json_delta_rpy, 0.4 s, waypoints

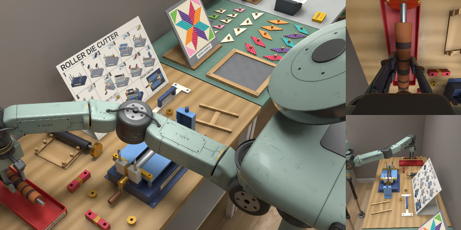R 841 304 96, 3 0 -100, -5 -100 0, 31. Base. Camera 59 607 1022, 42 -60 -68, -81 -58 1

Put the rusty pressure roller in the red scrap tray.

{"arm": {"position": {"x": 2.9, "y": 1.6, "z": -10.8}, "rotation": {"roll": -0.2, "pitch": -0.5, "yaw": 1.9}, "grip": 0.15}, "base": {"forward": -0.1, "left": -0.2, "turn_left": 0.0}}
